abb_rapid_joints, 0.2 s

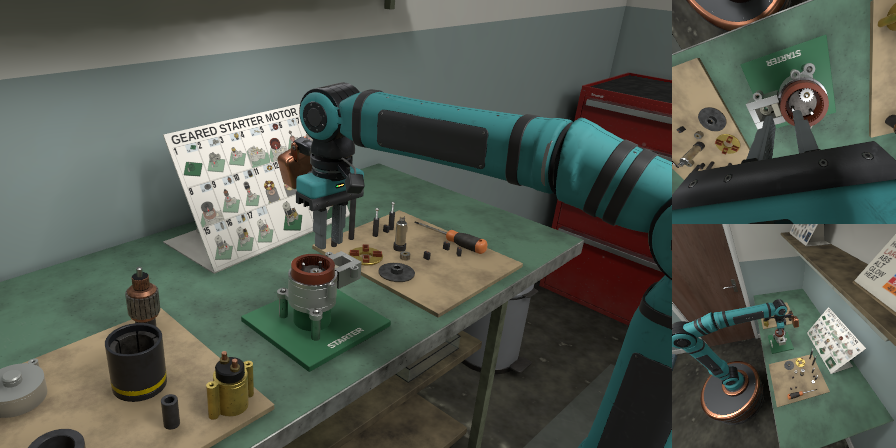R joints 3 -9 101 1 88 11, 563 -20 171, -1 1 -100, 24 97 1, 26. Base. Camera 8 739 654, 52 -73 -44, -80 -59 4
MoveAbsJ [2.5,-8.8,101.3,0.6,88.1,11.4], vmax, fine, tool0;
g_MoveTo 26.5;
Set_base [0.0,0.0,0.0];

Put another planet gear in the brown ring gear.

MoveAbsJ [9.2,-7.2,100.5,0.2,87.1,6.6], vmax, fine, tool0;
Set_base [0.0,-0.2,0.0];
